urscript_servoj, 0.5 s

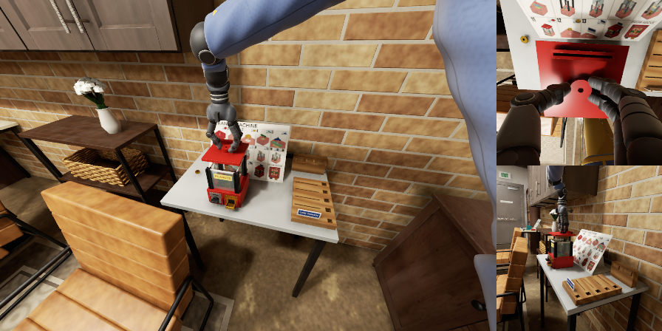R joints 132 2 -120 95 -60 39 -78, 718 133 243, 2 -1 -100, -17 -98 1, 29, tips 0 -26 176, 15 25 178, -15 26 178. Torso joints 603. Base. Head 4 37. Camera 136 -4 586, 80 6 -60, 7 -100 -1
servoj([2.3113, 0.0384, -2.0995, 1.6586, -1.0387, 0.6792, -1.3651])
rq_move(207)
set_thumb([0.000, -0.026, 0.176])
set_index([0.015, 0.025, 0.178])
set_middle([-0.015, 0.026, 0.178])
set_torso([0.603])
set_base([0.000, 0.000, 0.0000])
set_head([0.0705, 0.6482])

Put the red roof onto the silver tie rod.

servoj([2.3091, 0.0375, -2.1001, 1.6785, -1.0225, 0.6725, -1.3417])
rq_move(231)
set_thumb([0.000, -0.001, 0.166])
set_index([0.015, 0.006, 0.171])
set_middle([-0.015, 0.005, 0.170])
set_base([0.000, 0.000, 0.0003])
